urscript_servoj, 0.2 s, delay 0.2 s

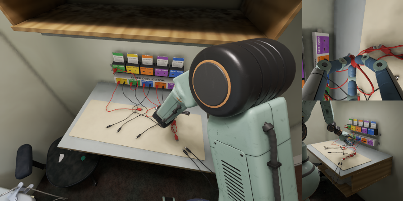R joints -31 32 124 -113 38 -13, 505 157 943, 69 -20 -70, -58 42 -70, 12, tips 0 -13 146, 13 6 147, -13 6 147. Torso joints 306. Base. Head 8 50. Camera 46 221 1555, 64 9 -77, 14 -99 0
servoj([-0.5386, 0.5568, 2.1648, -1.9730, 0.6562, -0.2238])
rq_move(234)
set_thumb([0.000, -0.013, 0.146])
set_index([0.013, 0.006, 0.147])
set_middle([-0.013, 0.006, 0.147])
set_torso([0.306])
set_base([0.000, 0.000, 0.0000])
set_head([0.1411, 0.8713])

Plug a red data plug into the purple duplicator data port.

servoj([-0.4721, 0.5718, 2.1786, -2.2954, 0.6355, -0.2779])
rq_move(240)
set_thumb([0.000, -0.012, 0.147])
set_index([-0.012, 0.003, 0.134])
set_middle([0.012, 0.003, 0.134])
